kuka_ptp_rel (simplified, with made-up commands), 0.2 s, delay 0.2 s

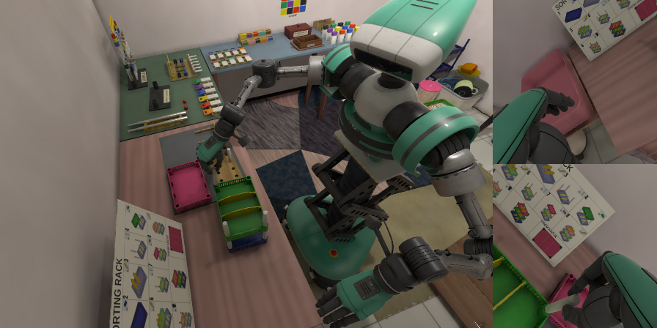R joints 89 36 -78 91 57 -72 47, 611 -86 231, 0 -1 -100, 98 17 0, 5, tips 15 31 124, 16 57 126, 6 45 64, -10 43 57, -22 42 51. L joints -5 57 34 123 62 -85 12, 426 419 236, 0 -1 -100, -100 1 0, 96, tips 15 12 123, 21 -106 124, 4 -106 125, -13 -107 122, -28 -104 102. Torso joints 247. Base. Camera 668 486 907, -20 -62 -76, -94 35 -4

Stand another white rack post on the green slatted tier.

R: PTP_REL {A1 -0.23, A2 -0.12, A3 -0.05, A4 -0.49, A5 0.10, A6 0.21, A7 -0.31}
R: GRIP(0.0)
L: PTP_REL {A1 -0.02, A2 -0.02, A3 0.04, A4 0.05, A5 0.00, A6 -0.03, A7 0.01}
